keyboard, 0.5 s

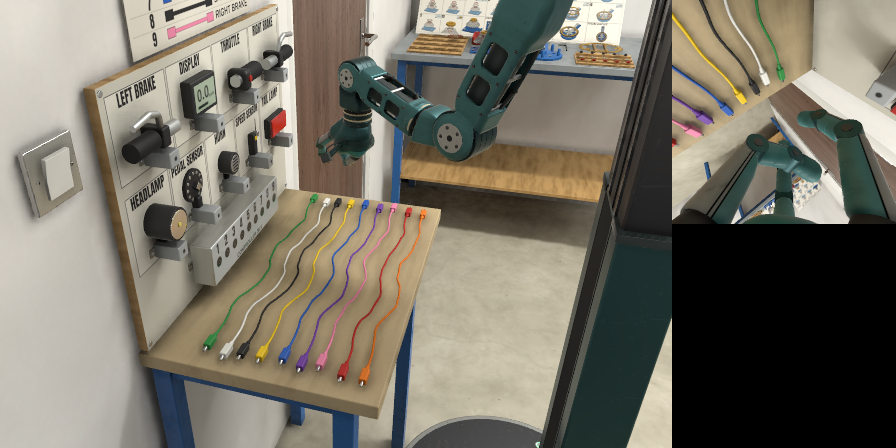R 6 558 1276, -26 76 59, -30 -65 70, 39, tips 0 29 106, 23 14 153, -23 14 153. Base. Camera 1511, 0 50 87, 100 0 0

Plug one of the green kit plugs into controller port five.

> f21 x1
